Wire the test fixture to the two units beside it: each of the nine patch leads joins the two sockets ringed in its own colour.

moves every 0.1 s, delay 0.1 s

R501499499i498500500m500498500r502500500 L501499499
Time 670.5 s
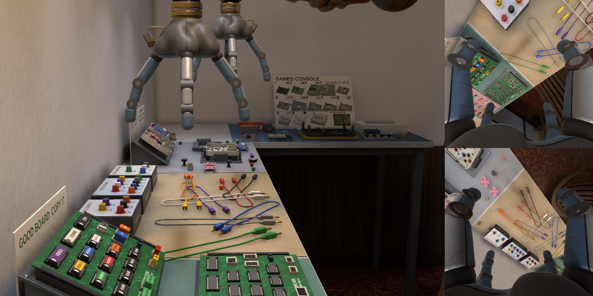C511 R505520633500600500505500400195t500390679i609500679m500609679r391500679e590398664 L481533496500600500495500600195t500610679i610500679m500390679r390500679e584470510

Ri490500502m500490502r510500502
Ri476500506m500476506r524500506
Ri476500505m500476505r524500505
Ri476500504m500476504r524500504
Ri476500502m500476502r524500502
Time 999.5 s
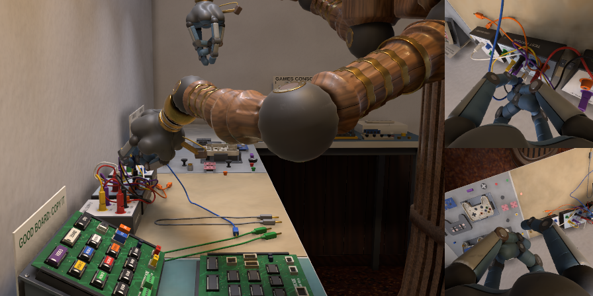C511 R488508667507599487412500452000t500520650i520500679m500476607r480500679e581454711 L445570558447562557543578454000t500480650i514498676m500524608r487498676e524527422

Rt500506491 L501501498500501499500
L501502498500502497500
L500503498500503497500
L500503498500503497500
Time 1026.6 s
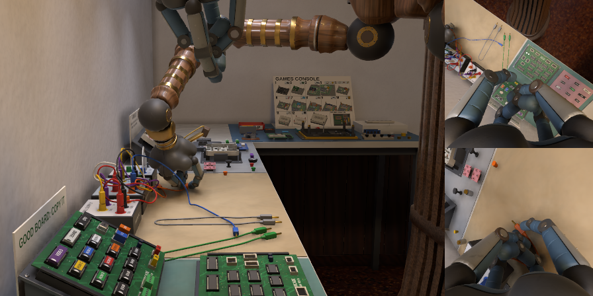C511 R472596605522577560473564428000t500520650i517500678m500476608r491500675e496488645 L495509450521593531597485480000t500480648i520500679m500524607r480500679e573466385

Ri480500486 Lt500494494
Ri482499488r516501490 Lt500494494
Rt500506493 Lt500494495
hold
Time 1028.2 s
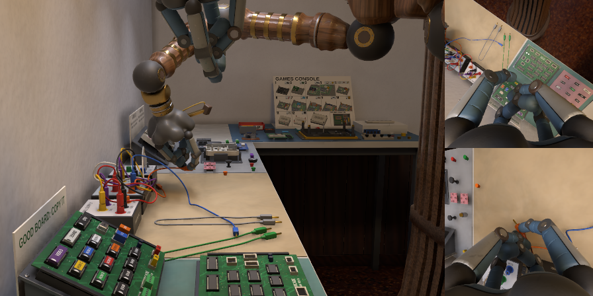C511 R474580598530589534439545434000t500520648i513499675m500476607r488502677e502480658 L495509450521593531597485480000t500480651i520500679m500524608r480500679e573466385

R503483491492515507500e511490517
R502484491492515508500e512491518 Lt500494491
R502485490493515509500e512494518
R502486490494515509500e511493515 Lt500494493
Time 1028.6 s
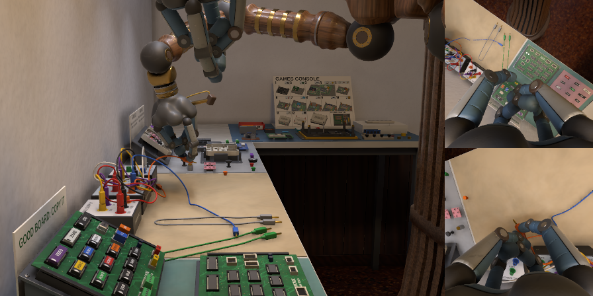C511 R474572592523596515419527448000t500520648i513499675m500476607r488502677e509474668 L495509450521593531597485480000t500480648i520500679m500524607r480500679e573466385

R501486490494515509500e510491512 Lt500494494
R501487489494515510500 Lt500494494
R501488489495515510500 Lt500494495
R501488489496515510500
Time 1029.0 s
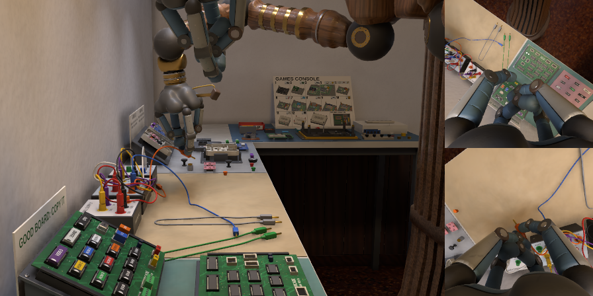C511 R474567587510599504406511467000t500520648i513499675m500476607r488502677e514469674 L495509451521593531597485480000t500480650i520500679m500524607r480500679e573466385

R500489488497515511500
R500490487497514511500 Lt500494491
R499490487497514511500e502487497
R499490487498515511500
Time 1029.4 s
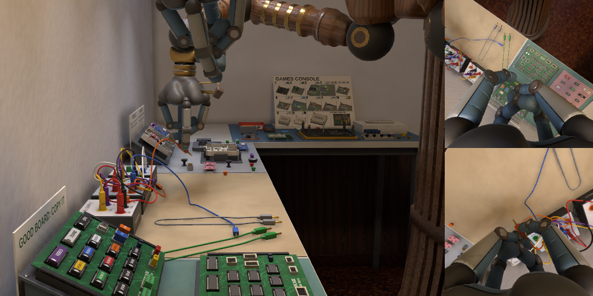C511 R473562581493600500401493489000t500520649i513499675m500475607r488502677e516463674 L495509451521593531597485480000t500480648i520500679m500524607r480500679e573466385

R499491486499515511500 Lt500494493
R499491485500515512500
R499492485500514512500e489505486 Lt500494494
R498492485501514511500e486511485 Lt500494494
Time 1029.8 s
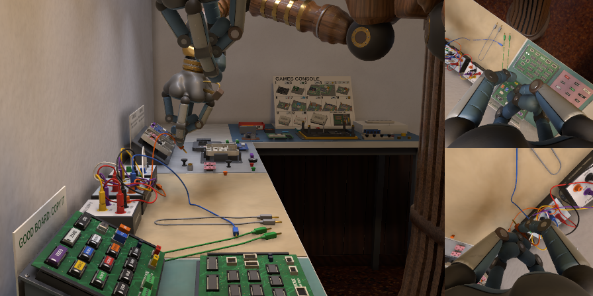C511 R471558574476597503404476512000t500520648i513499675m500476607r488502677e513460669 L495509450521593531597485480000t500480649i520500679m500524607r480500679e573466385

R497493486502515511500 Lt500494495
R496493485503515511500
R496494484503515511500
R495495484504515511500e485483455 Lt500494491
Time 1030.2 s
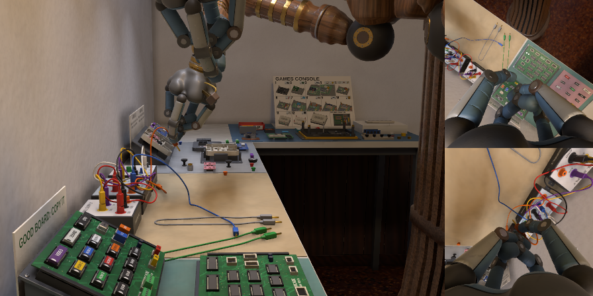C511 R468555567463592514414460532000t500520648i513499675m500476607r488502677e506459656 L495509450521593531597485480000t500480650i520500679m500524608r480500679e573466385

R494495485505514511500e486483451
R493495485505514511500e486492452 Lt500494491
R491498485506514511500
R489499485507514510500 Lt500494493
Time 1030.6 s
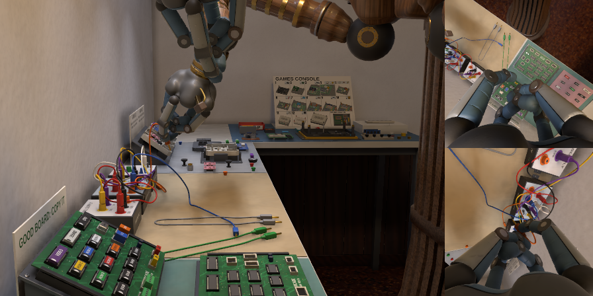C511 R465554561454584528428446544000t500520648i513499675m500476607r488502677e502454640 L495509450521593531597485480000t500480648i520500679m500524607r480500679e573466385

R487500485507514510500 Lt500494494
R485502486508514510500 Lt500494494
R481506487509514509500 Lt500494495
R477510487509513509500e492521447
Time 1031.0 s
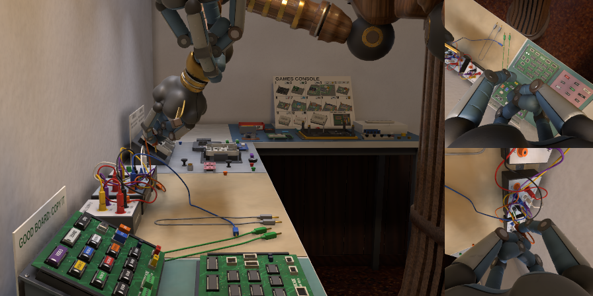C511 R456555554451571551450430551000t500520648i513499675m500476607r488502677e495459613 L495509450521593531597485480000t500480650i520500679m500524607r480500679e573466385

R475516488509512509500e494526447
R475522489509511508500e495534450 Lt500494491
R481526492508508506500e497535459
R490525496505504504500e498530474
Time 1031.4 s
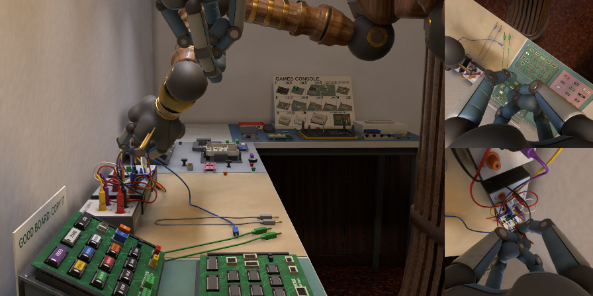C511 R446563550455558568468418548000t500520649i513499675m500475607r488502677e493472592 L495509450521593531597485480000t500480648i520500679m500524607r480500679e573465385

R496518499e499518487 Lt500494493
R500509501500500501500
R501502502 Lt500494494
Lt500494494
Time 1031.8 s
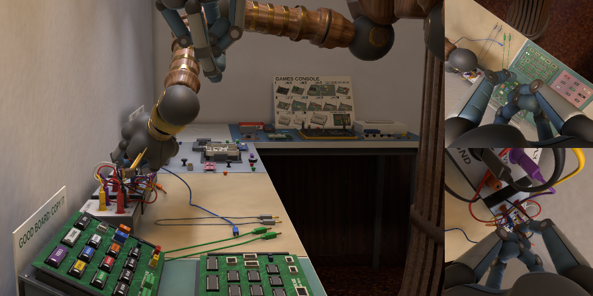C511 R445568549455555570470417547000t500520648i513499675m500476607r488502677e492476589 L495509451521593531597485480000t500480649i520500679m500524607r480500679e573465385

Lt500494495
hold
hold
Lt500494491
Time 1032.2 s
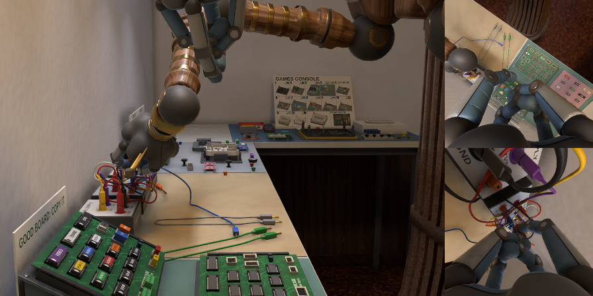C511 R445569549455555570470417547000t500520649i513499675m500475607r488502677e492476589 L495509450521593531597485480000t500480649i520500679m500524608r480500679e573466385

hold
Lt500494491
hold
Lt500494493
Lt500494494
Lt500494494
Lt500494495
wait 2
Lt500494491
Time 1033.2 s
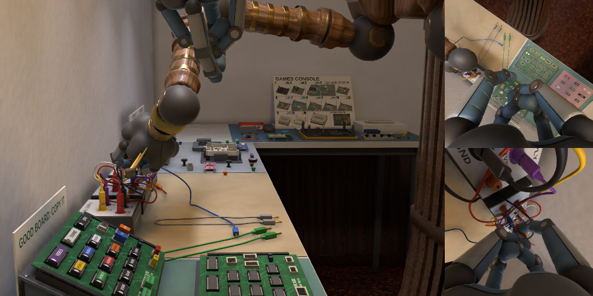C511 R445569549455556570470417547000t500520649i513499675m500475607r488502677e492476589 L495509450521593531597485480000t500480649i520500679m500524608r480500679e573465385

hold
hold
Lt500494493
hold
Lt500494494
Lt500494494
Lt500494495
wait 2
Lt500494491
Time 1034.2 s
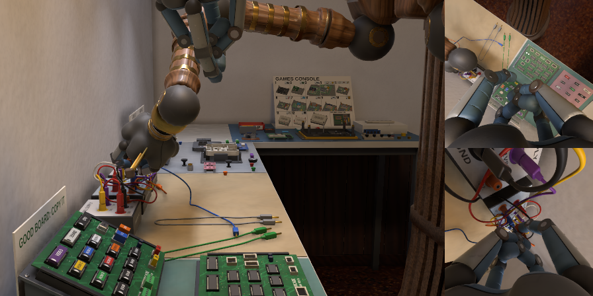C511 R445569549455556570470417547000t500520649i513499675m500475607r488502677e492476589 L495509450521593531597485480000t500480649i520500679m500524608r480500679e573465385

hold
Lt500494491
R501500501
R501502500498499499500 Lt500494493
R501504499496498499500 Lt500494494
R502505499495498499500 Lt500494494
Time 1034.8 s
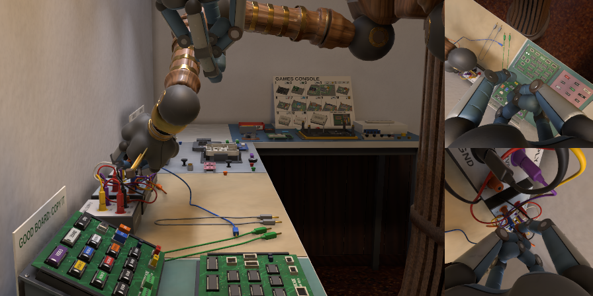C511 R444570549454558567468418548000t500520648i513499675m500476607r488502677e492476591 L495509450521593531597485480000t500480649i520500679m500524607r480500679e573465385

R502506499495498499500 Lt500494495
R501506500
R501506501
R501507501 Lt500494491
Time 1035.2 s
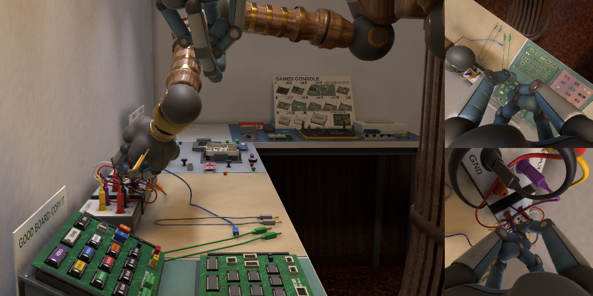C511 R445573548454561564467421551000t500520648i513499675m500476607r488502677e492478593 L495509451521593531597485480000t500480650i520500679m500524608r480500679e573466385

R501506501
R500503504
R500500507 Lt500494493
R500499508
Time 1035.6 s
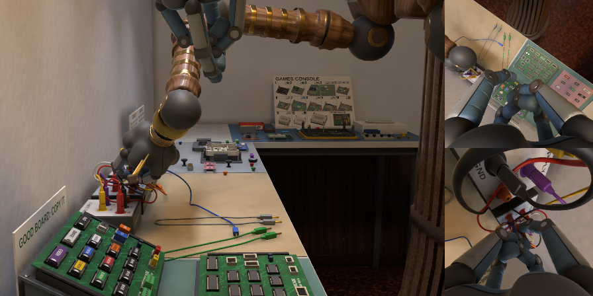C511 R444575549454561564467421551000t500520648i513499675m500476607r488502677e491479594 L495509450521593531597485480000t500480648i520500679m500524607r480500679e573466385

R500499508e500498502 Lt500494494
R500499509 Lt500494494
R500499509 Lt500494495
R501500507
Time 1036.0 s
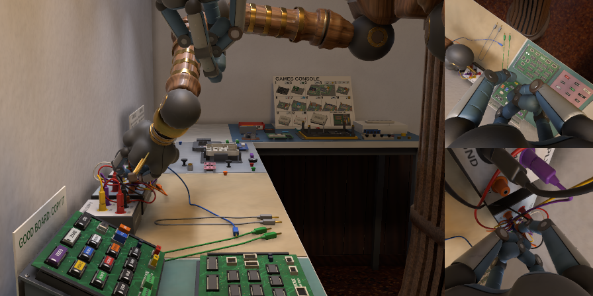C511 R444575553453561564467421551000t500520648i513499675m500476607r488502677e491478596 L495509450521593531597485480000t500480650i520500679m500524607r480500679e573466385

hold
R502499498 Lt500494491
R502498494
R504498492 Lt500494491
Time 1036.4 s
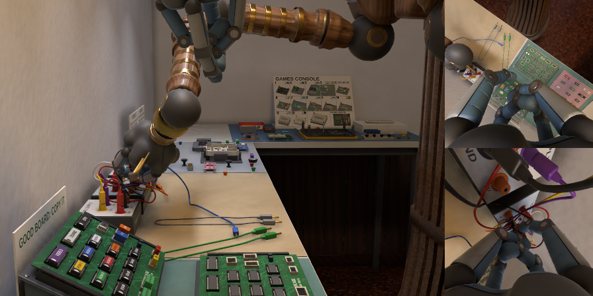C511 R444575552454561564467421551000t500520649i513499675m500475607r488502677e491478596 L495509450521593531597485480000t500480648i520500679m500524607r480500679e573466385

R505497493
R504498496 Lt500494493
R502499499 Lt500494494
Lt500494494
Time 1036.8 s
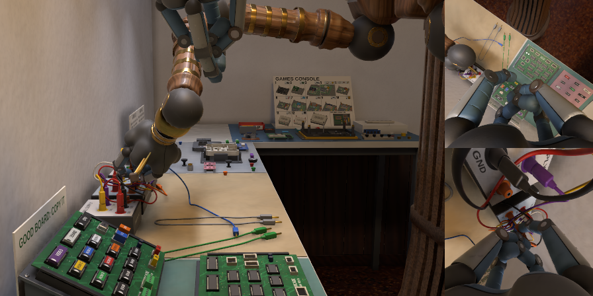C511 R445574549454561564467421551000t500520648i513499675m500476607r488502677e491478594 L495509450521593531597485480000t500480648i520500679m500524607r480500679e573466385

Lt500494495
hold
hold
R501494501501500500500 Lt500494491
R501491502502500501500
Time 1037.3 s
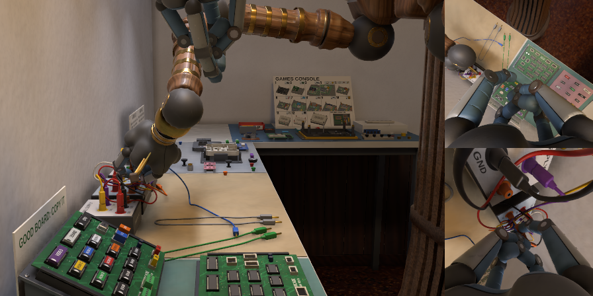C511 R445574549454561564467421551000t500520648i513499675m500476607r488502677e492478594 L495509450521593531597485480000t500480650i520500679m500524608r480500679e573466385

R502493505e501496497
R502498508 Lt500494493
R501502507
R501506503500501500500 Lt500494494
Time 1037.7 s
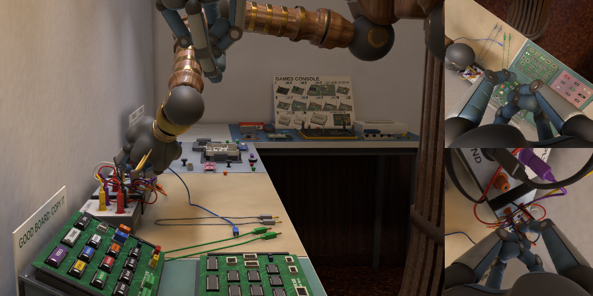C511 R446572551453559565467420550000t500520648i513499675m500476607r488502677e492477595 L495509450521593531597485480000t500480648i520500679m500524607r480500679e573466385

R501506498 Lt500494494
R502504494 Lt500494495
R503502493
R504500493
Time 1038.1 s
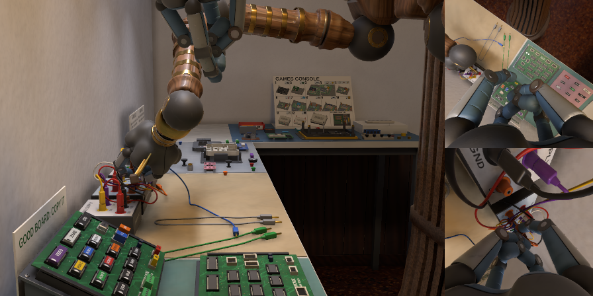C511 R446574550454559566468420550000t500520648i513499675m500476607r488503677e492479593 L495509450521593531597485480000t500480650i520500679m500524607r480500679e573466385

R505500493 Lt500494491
R505500493
R505501492t500506496e502501488 Lt500494491
R506501490t500506496e502503487
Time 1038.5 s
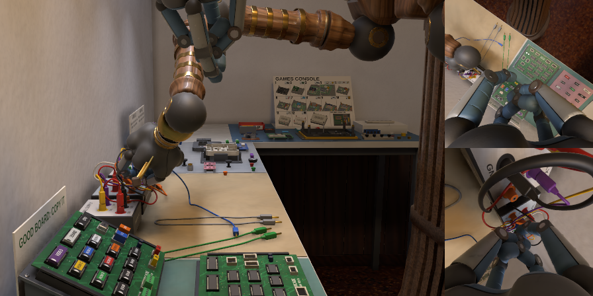C511 R447575546454559566468420550000t500520649i508498671m500476607r494503673e492480589 L495509450521593531597485480000t500480648i520500679m500524607r480500679e573466385

R506501489t500506492e502506487 Lt500494493
R506503491 Lt500494494
R504504495t500506491 Lt500494494
R501504500 Lt500494495
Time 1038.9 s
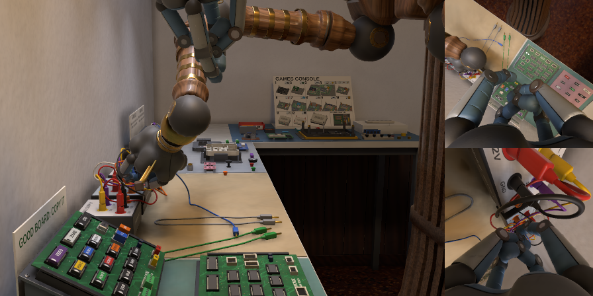C511 R450576541454559566468420550000t500520648i508498671m500476607r494503673e493482585 L495509450521593531597485480000t500480649i520500679m500524607r480500679e573466385

R499502506
R497500510t500506494
R496499512t500506495 Lt500494491
R497498511
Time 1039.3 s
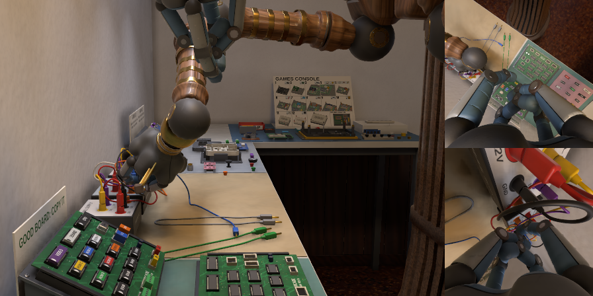C511 R448577544454559566468420550000t500520649i508498671m500476607r494503673e492482588 L495509450521593531597485480000t500480650i520500679m500524608r480500679e573466385

R498494507
R499490505 Lt500494493
R497491507t500506492
R495495510t500506491e500495503 Lt500494494
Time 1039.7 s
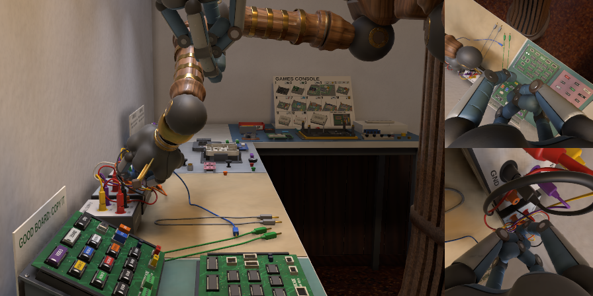C511 R447575547454559566468420550000t500520650i508498671m500476607r494503673e492480591 L495509450521593531597485480000t500480648i520500679m500524607r480500679e573466385

R496498508e500497502 Lt500494494
R499499504t500506493 Lt500494495
hold
Rt500506494
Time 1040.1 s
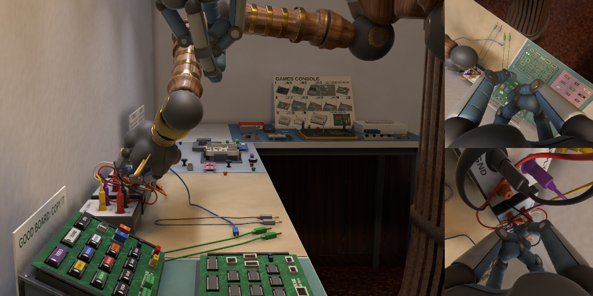C511 R445574549454560566468420550000t500520648i508498671m500476607r494503673e492478592 L495509451521593531597485480000t500480650i520500679m500524607r480500679e573465385

Rt500506495 Lt500494491
hold
R501498501500499500500t500506494 Lt500494491
R505492496499498499500t500506493
R510484491498496498500t500506491 Lt500494493
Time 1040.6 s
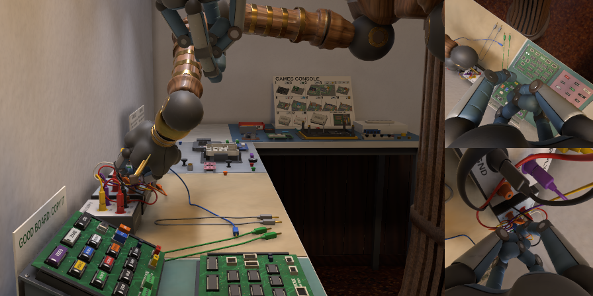C511 R446574549453560565467420550000t500520650i508498671m500477607r494503673e492477592 L495509450521593531597485480000t500480648i520500679m500524607r480500679e573466385

R513479491495492496500t500506491 Lt500494494
R512477494493489494500e502475522 Lt500494494
R509478499492487492500 Lt500494495
R507481503492486492500
